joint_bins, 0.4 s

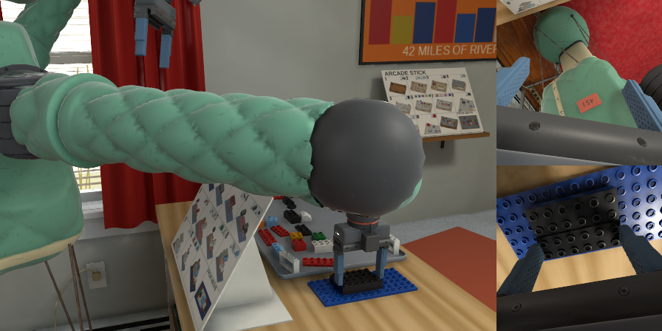R joints 93 72 -113 114 -98 70 -27, 656 -440 841, 0 0 -100, 94 -34 0, 88. L joints 142 23 -99 128 149 -65 42, 363 -90 1311, -21 -15 -97, -72 -65 26, 110. Torso joints 675. Base. Camera -42 -1020 1336, 55 79 -27, 82 -58 -2

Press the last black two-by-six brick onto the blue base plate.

131 126 121 126 128 124 128 183 128 127 127 126 128 127 127 255 127 128 128 128
